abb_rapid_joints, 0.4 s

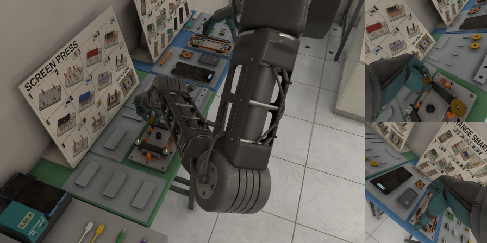R joints -67 -6 23 136 40 -39 -33, 158 -339 91, 0 0 -100, 100 0 0, 96, tips 15 -12 123, 21 106 124, 4 106 125, -13 107 122. L joints 0 49 -56 122 6 -47 34, 310 112 57, 0 1 -100, -80 60 0, 16, tips 15 -31 124, 25 -63 126, 5 -61 125, -10 -42 56. Torso joints 565. Base. Camera 83 781 801, 13 -67 -73, -98 -21 2
T_ROB_R: MoveAbsJ [-66.5,-6.0,23.2,136.5,40.2,-39.2,-33.3], vmax, fine, tool0;
T_ROB_R: g_MoveTo 96.0;
T_ROB_R: Set_thumb [15.0,-12.1,123.1];
T_ROB_R: Set_index [21.1,105.7,124.2];
T_ROB_R: Set_middle [4.0,106.4,125.3];
T_ROB_R: Set_ring [-12.5,106.7,121.6];
T_ROB_L: MoveAbsJ [0.4,49.0,-56.1,121.9,5.7,-47.1,33.5], vmax, fine, tool0;
T_ROB_L: g_MoveTo 15.7;
T_ROB_L: Set_thumb [15.2,-31.3,123.9];
T_ROB_L: Set_index [24.6,-62.5,125.8];
T_ROB_L: Set_middle [5.5,-61.5,125.0];
T_ROB_L: Set_ring [-9.9,-42.3,56.1];
Set_torso [565.5];
Set_base [0.0,0.0,0.0];

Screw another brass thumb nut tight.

T_ROB_R: MoveAbsJ [-66.6,-6.0,23.3,136.5,40.2,-39.1,-33.3], vmax, fine, tool0;
T_ROB_R: Set_thumb [14.9,-12.0,123.1];
T_ROB_R: Set_index [21.1,105.6,124.3];
T_ROB_R: Set_ring [-12.6,106.7,121.6];
T_ROB_L: MoveAbsJ [29.0,55.7,-78.4,114.6,55.1,-33.7,-21.2], vmax, fine, tool0;
T_ROB_L: g_MoveTo 0.0;
T_ROB_L: Set_thumb [16.5,-53.5,116.0];
T_ROB_L: Set_index [21.6,-46.9,120.6];
T_ROB_L: Set_middle [5.6,-51.3,120.8];
T_ROB_L: Set_ring [-9.9,-42.6,55.8];
Set_base [0.0,0.1,0.0];
